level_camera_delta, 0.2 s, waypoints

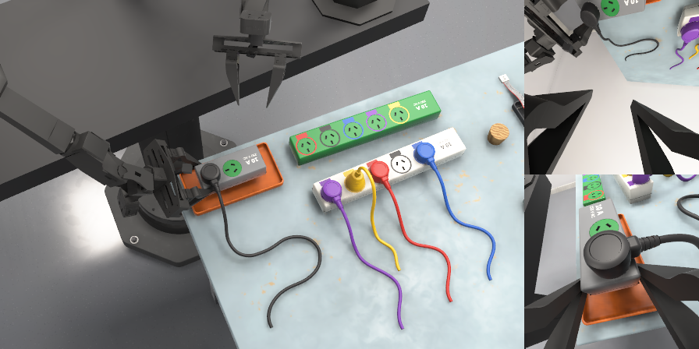R -88 1245 566, 69 68 26, 36 -2 -93, 54. L 7 1044 627, -8 50 -86, 99 -3 -10, 47. Camera 2094, 2 91 42, 100 -2 0

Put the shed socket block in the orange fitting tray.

R499511500500500500490 L500500500500500500500
